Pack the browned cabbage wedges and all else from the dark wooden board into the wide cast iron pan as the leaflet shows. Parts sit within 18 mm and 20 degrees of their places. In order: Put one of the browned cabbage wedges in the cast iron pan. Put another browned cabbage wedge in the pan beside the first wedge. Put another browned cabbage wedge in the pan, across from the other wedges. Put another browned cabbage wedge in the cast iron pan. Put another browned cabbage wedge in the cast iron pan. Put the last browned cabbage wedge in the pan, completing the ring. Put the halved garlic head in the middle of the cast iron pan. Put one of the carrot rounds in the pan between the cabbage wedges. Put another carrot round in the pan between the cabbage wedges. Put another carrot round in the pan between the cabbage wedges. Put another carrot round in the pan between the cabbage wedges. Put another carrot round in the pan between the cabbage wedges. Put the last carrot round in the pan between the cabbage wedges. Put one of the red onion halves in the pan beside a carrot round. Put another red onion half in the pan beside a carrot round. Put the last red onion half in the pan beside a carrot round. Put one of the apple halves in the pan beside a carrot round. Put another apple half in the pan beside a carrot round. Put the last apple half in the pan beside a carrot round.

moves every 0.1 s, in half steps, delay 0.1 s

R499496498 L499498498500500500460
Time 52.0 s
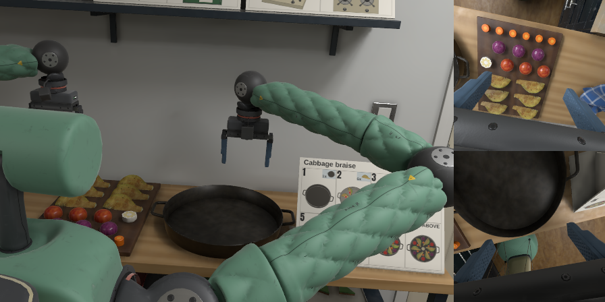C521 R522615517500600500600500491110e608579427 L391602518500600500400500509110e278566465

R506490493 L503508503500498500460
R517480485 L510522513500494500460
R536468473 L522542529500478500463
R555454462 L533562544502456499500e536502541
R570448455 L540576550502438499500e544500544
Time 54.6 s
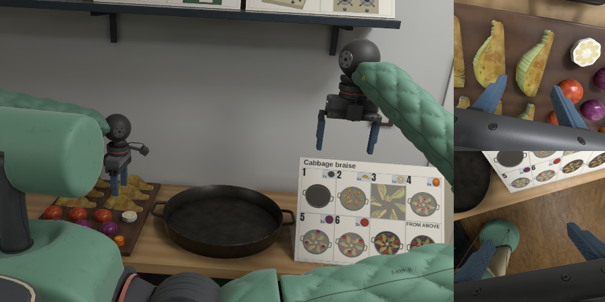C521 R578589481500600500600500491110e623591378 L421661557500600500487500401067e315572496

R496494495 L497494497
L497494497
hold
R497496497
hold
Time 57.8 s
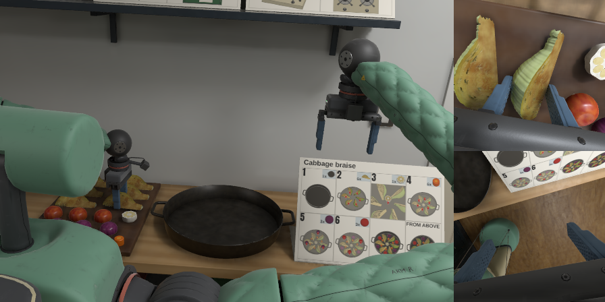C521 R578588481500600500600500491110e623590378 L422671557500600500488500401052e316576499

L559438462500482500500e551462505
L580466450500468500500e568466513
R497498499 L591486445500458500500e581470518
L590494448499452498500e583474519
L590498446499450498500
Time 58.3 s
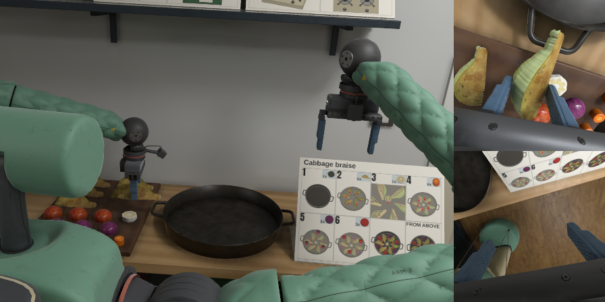C521 R578588481500600500600500491110e623590378 L442660545500600500514500401052e332564500

L589496444500450500500
L592496442502450499500
L592496442502450499500e601474504
L591496443499450498500e604474501
L591496445499450498500
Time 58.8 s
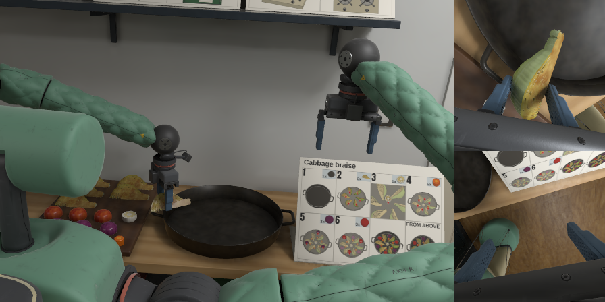C521 R578589481500600500600500491110e623590378 L467660531500600500558501418052e356555500

L591502445499450498500
L586512447500456500500
L569536458500472500500
L549558469502486499500e578526512
L525566482e556534516
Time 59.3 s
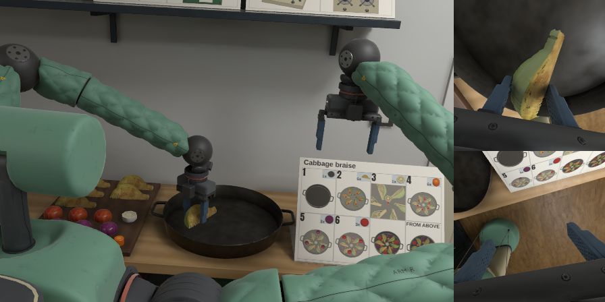C521 R578588481500600500600500491110e623590378 L490666518499600500583500445052e380553500

L506556493e534536517
L497544497499500498500e521534517
L497526497
L497510497
hold
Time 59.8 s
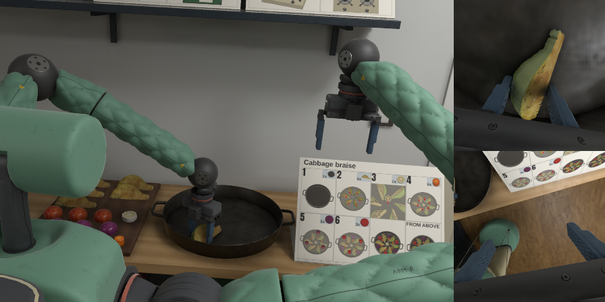C521 R577588481500600500600500491110e623590378 L492679516500600500584500446052e384558502

hold
hold
L499500498500500500510
hold
hold
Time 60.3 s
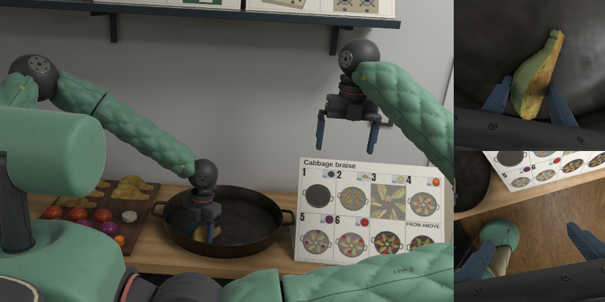C521 R578588481500600500600500491110e623590378 L492679516500600500584500446061e384558502

hold
L497496499
L497480499
L497458499
L489430501
L476414505500502500500
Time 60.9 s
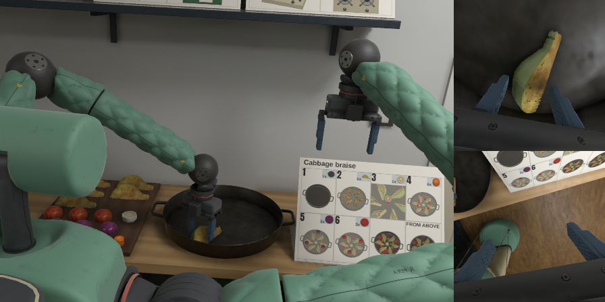C521 R578589481500600500600500491110e623590378 L491671517500600500584500446062e381554500

L448426517500508500500
L419454529500514500500e425496499
L404478535500520500500e417510505
L399490538500528500500e411522508
L402498536500530500500e416528508
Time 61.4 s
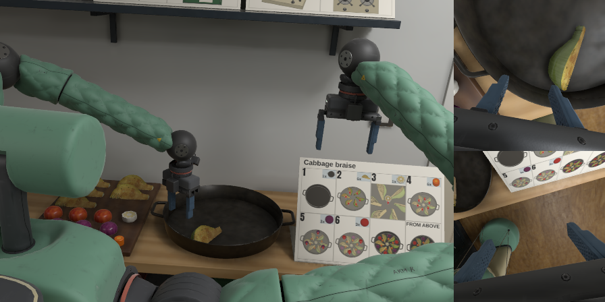C521 R577588481500600500600500491110e623590378 L471660524500600500574500433062e358552499

L399498535500530500500e414530504
L401498534500530500500e417530501
L398498536500530500500e417532496
L398496536501530502500e418532494
L399496535501530502500e422532492
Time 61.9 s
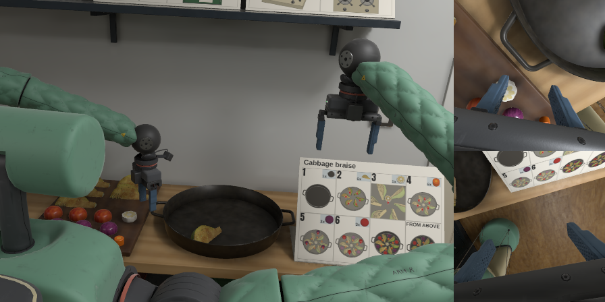C521 R578588481500600500600500491110e623590378 L444660534500600500552500415062e331558496

L398498536500532500500e424532489
L401498534500530500500
L398498536500530500500
L398498536501530502500
L399498538501532502500e438530480
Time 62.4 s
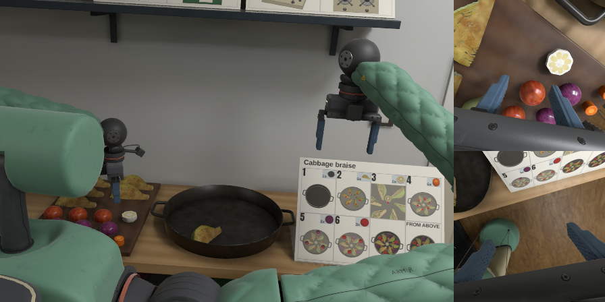C521 R578588481500600500600500491110e623590378 L416660545501600500525500403062e308566490

L400498537500530500500e444528479
L399498538500528500500e443532478
L401498534500526500500e449532479
L405502533501518502500
L419506529501510502500
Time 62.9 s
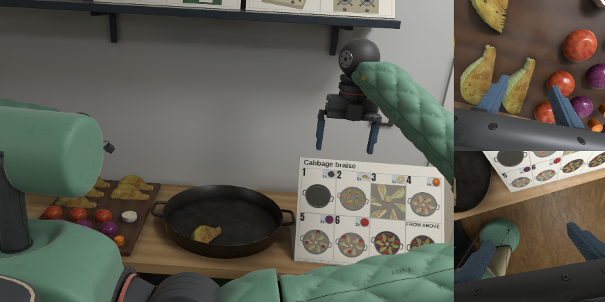C521 R578588481500600500600500491110e623590378 L390661555501600500501500400062e291574482

L443510520
L467510511
L484506503500500500500
hold
hold
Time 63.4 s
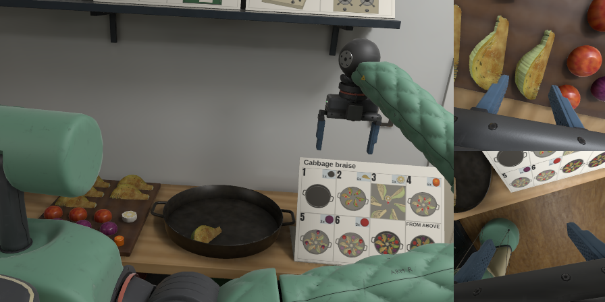C521 R578588481500600500600500491110e623591378 L381663558500600500499500400062e286577480

hold
L499514498500500500505
L499532498e514508516
L499546498500498500500
L499548498
L497542499
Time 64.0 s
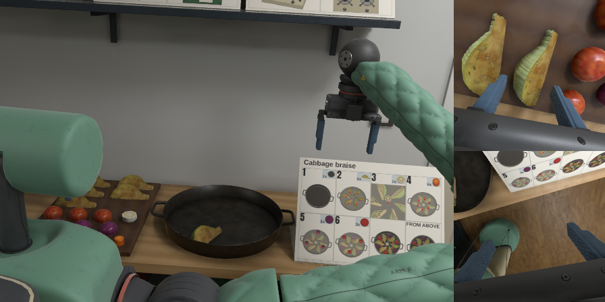C521 R578588481500600500600500491110e623591378 L382671558500600500500500400067e287580482

L497526499e502528514
Le501526513
L498502496
hold
hold
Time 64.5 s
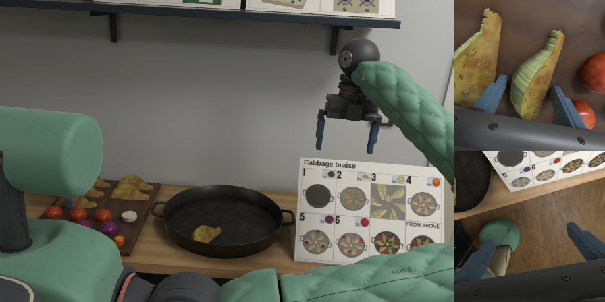C521 R578588481500600500600500491110e623591378 L382676558500600500500500400066e286583483

L499502498500500500479
hold
hold
L497502499
hold
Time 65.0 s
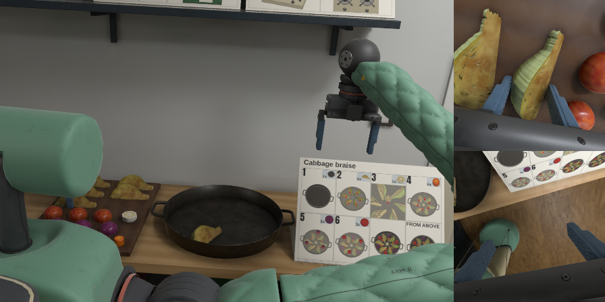C521 R578588481500600500600500491110e623591378 L382676558500600500500500400052e287583483

L497502499500500500492
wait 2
L497480499
L501458497
L521432493
L546422490e534464513
L575438485e555466530
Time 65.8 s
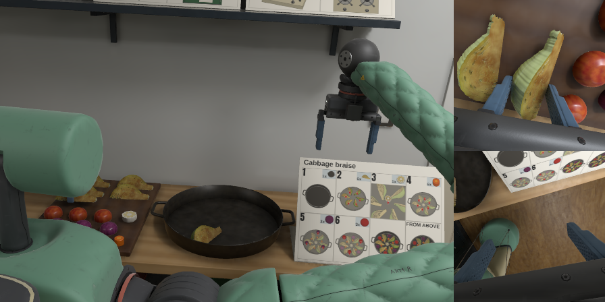C521 R577588481500600500600500491110e623591378 L385666558500600500500500400052e289578482

L597470482500502500500e570476543
L610490480e581484551
L609496483e582488550
L608498481501502497500e589490550
L607496479e590494547
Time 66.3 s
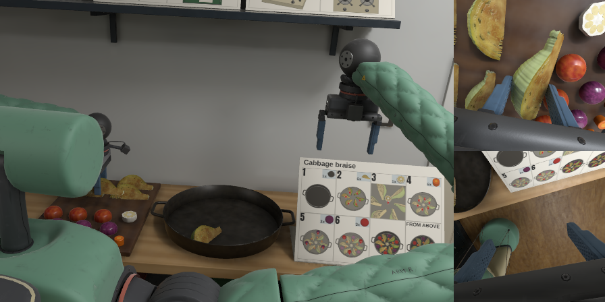C521 R578589481500600500600500491110e623590378 L412660553500600500499500400052e308572493

L609496479500502500500e593496545
L609496479500502500500e597496544
L612498480e600498540
L608496481501502497500e598502536
L607498479e601506533
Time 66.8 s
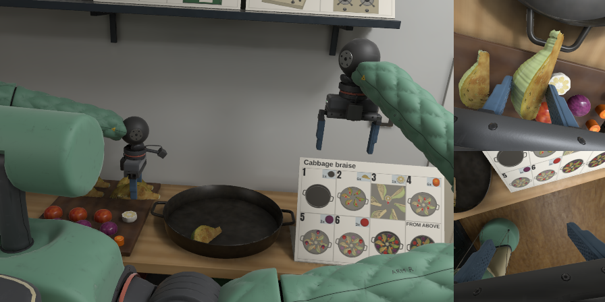C521 R578589481500600500600500491110e623590378 L443660548500600500497500400052e332569502

L608496481500502500500e605508531
L607502479500502500500e607510528
L605510480e607514526
L589532483e595528525
L565554488501502497500e577540524
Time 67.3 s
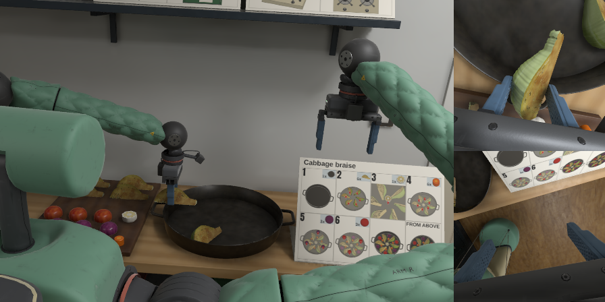C521 R578588481500600500600500491110e623590378 L472662544499600500496500400052e358570508

L534564493
L509562496
L497548499
L497528497
L499510498
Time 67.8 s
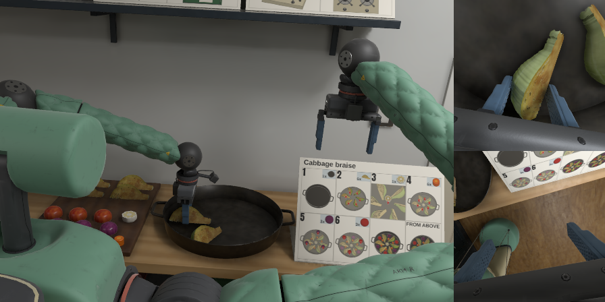C521 R577588481500600500600500491110e623590378 L479678543500600500495500400052e364578512

hold
hold
hold
L497498499500500500510
hold
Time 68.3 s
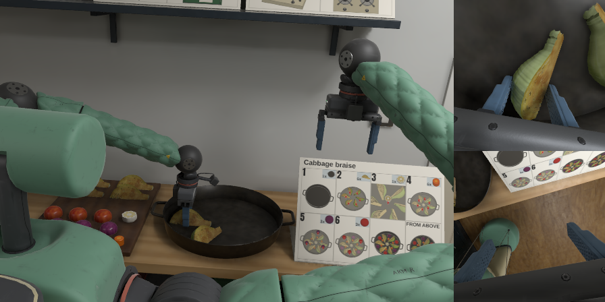C521 R578588481500600500600500491110e623590378 L479679543500600500495500400052e364578512

hold
hold
L497496497
L497478497
L497454499
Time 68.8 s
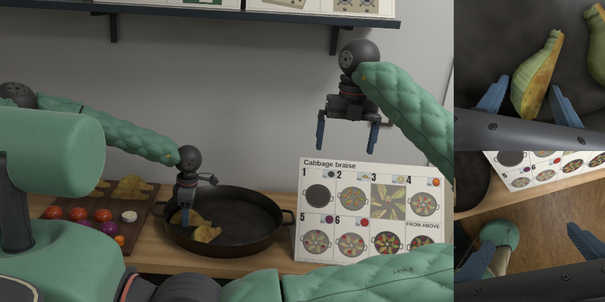C521 R578589481500600500600500491110e623590378 L479678543500600500495500400062e364577512

L489426505
L471410513e483468486
L443430529500498500500
L417458545500496500500
L402482556500494500500
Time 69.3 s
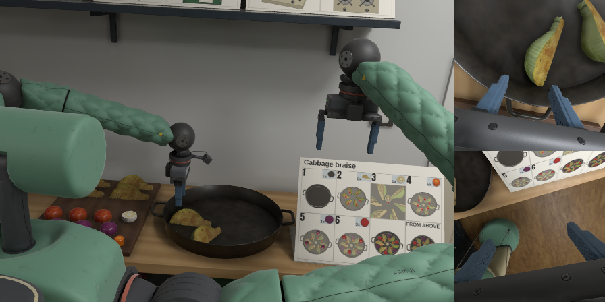C521 R578588481500600500600500491110e623590378 L468661549500600500496500400062e352570508

L402494556e444516497
L401498557500496500500e445514495
L402498556500496500500
L402496554500494500500
L402498554
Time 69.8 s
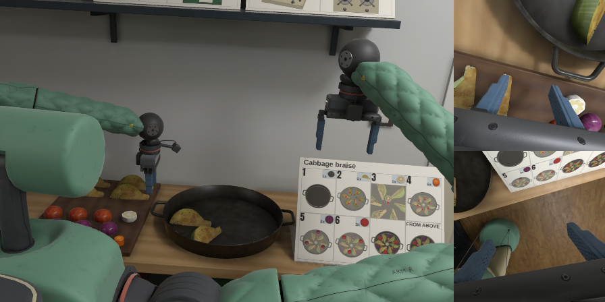C521 R578588481500600500600500491110e623590378 L442660565501600500501500400062e333573505

L405502552501496502500e461520496
L416506547e472518497
L443508533
L464510519
L485506505
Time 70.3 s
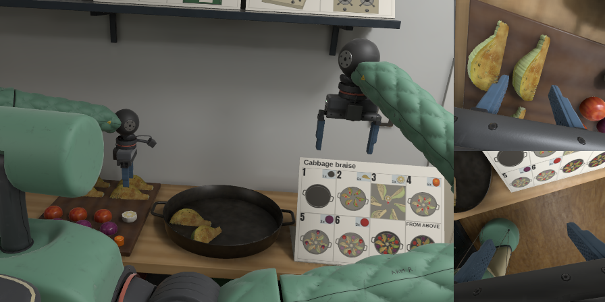C521 R578588481500600500600500491110e623591378 L423663576500600500502500400062e323577502

L494500501
hold
hold
L497514497500498500505
L497532497
L497546497
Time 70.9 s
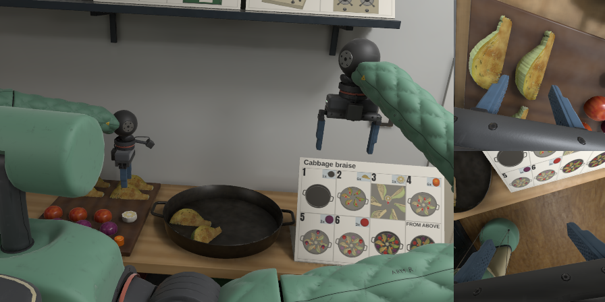C521 R578588481500600500600500491110e623590378 L422665576500600500503500400066e323579503

L497550497
L498542496e516524515
L499526498
L499510498
hold
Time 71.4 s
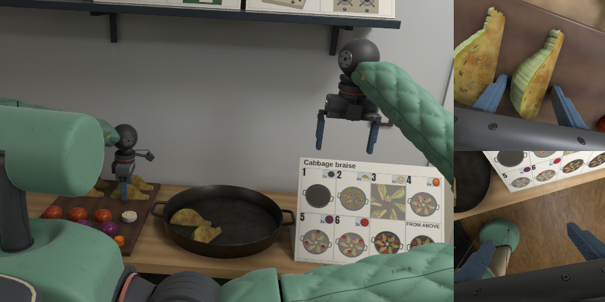C521 R578588481500600500600500491110e623590378 L422676576500600500503500400066e324582505

hold
hold
L497502497500500500479
hold
L497502499
hold
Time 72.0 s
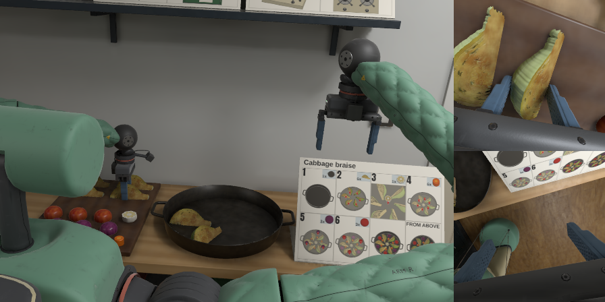C521 R578588481500600500600500491110e623590378 L422676576500600500503500400052e323583505

hold
L499502498500498500492
hold
hold
L499482498
L501460497
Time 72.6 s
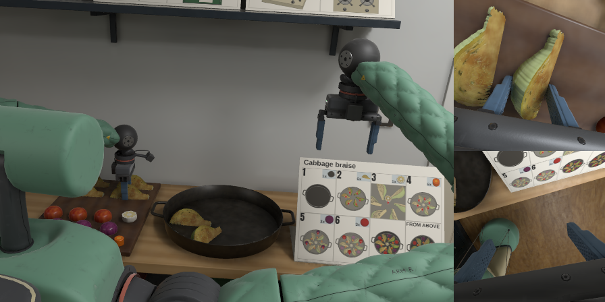C521 R578588481500600500600500491110e623590378 L422676576500600500504500400052e324582505

L516432492
L538422482500496500500e536468501
L570438475500478500500e561466507
L589468468500458500500e578476517
L591488469500442500500e583482517
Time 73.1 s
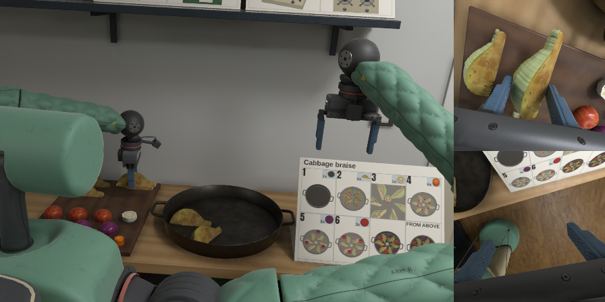C521 R578588481500600500600500491110e623591378 L434661572500600500516500401052e333573504

L586494472499430498500e584480514
L580496472501426497500
L578494473502426499500
L582496469500424500500
L583496471500424500500e596480502
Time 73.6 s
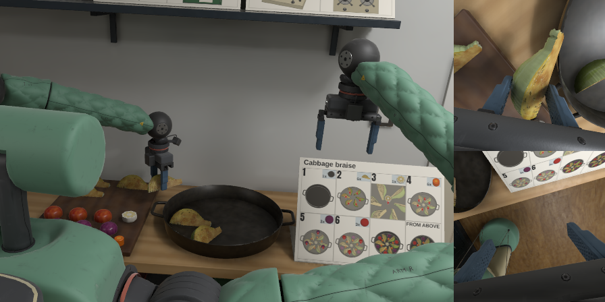C521 R577588481500600500600500491110e623590378 L457660565500600500573500432052e353565506

L581496471500424500500e598480499
L581496471502424499500e598484497
L581496471501424497500e597486495
L581494471499424498500e600488492
L577496471500426500500
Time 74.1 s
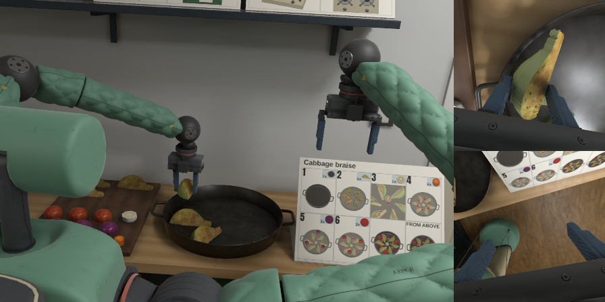C521 R578588481500600500600500491110e623590378 L480660557500600500600500497052e377557502

L581496471500424500500
L580496472500426500500
L583498471502424499500
L580496472502426499500e586520491
L581494471500424500500e574540503
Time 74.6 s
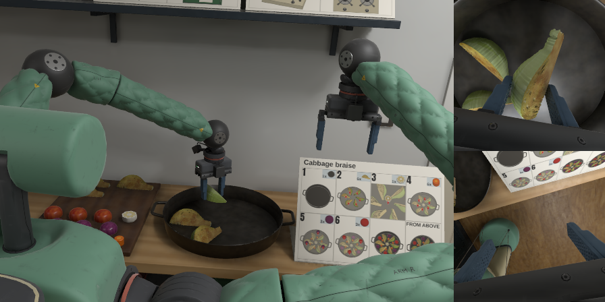C521 R578588481500600500600500491110e623590378 L503660550500600500577500563052e401554497

L578498473499424498500e568550509
L581498471501426497500e571548505
L588502466500430500500e589544492
L589510468500440500500e603536479
L577534471502460499500e591550487
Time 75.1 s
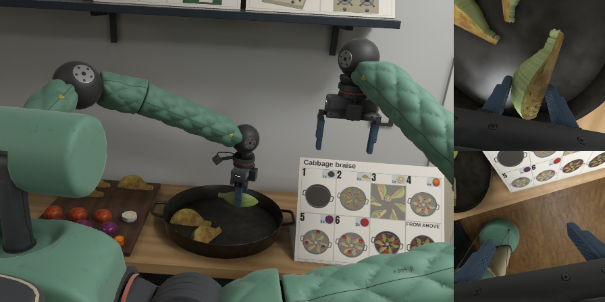C521 R578588481500600500600500491110e623590378 L527661542500600500520500598052e420561494

L558556478502480499500e562578511
L526564490499492498500e535580524
L504560498e524564520
L497542499
L498526496
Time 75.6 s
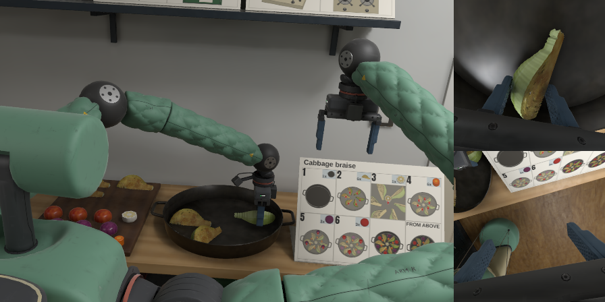C521 R577588481500600500600500491110e622589378 L537676539500600499505501600052e427573497

L498510496
hold
hold
hold
hold
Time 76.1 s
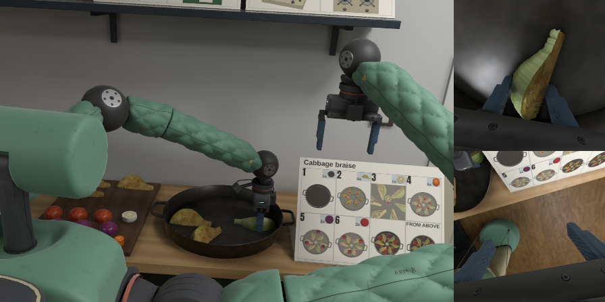C521 R578588481500600500600500491110e622589378 L538679539500600500505500600052e427574497

hold
L497498499500500500510
hold
hold
hold
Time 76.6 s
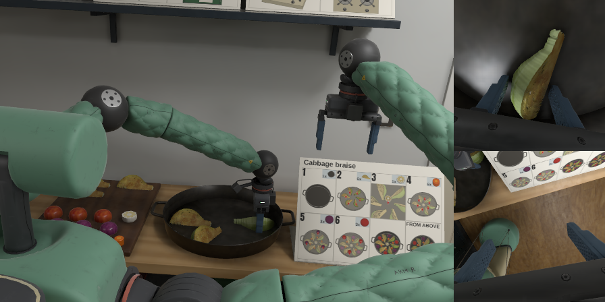C521 R578588481500600500600500491110e622589378 L538679539500600500505500600061e427574497

L497488499
L497468499
L493440499
L480416500
L455416507
L423440515
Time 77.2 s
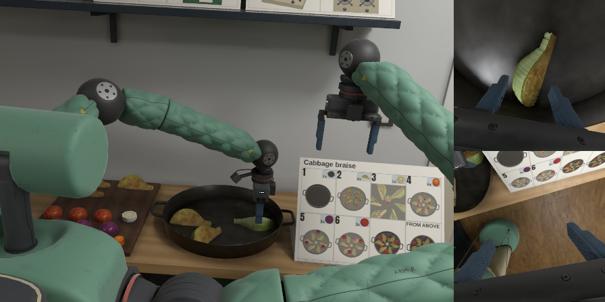C521 R578588481500600500600500491110e622589378 L535666540500600500505500600062e421564496

L400470522500500500500
L392488528
L391496526
L394498524
L393496525
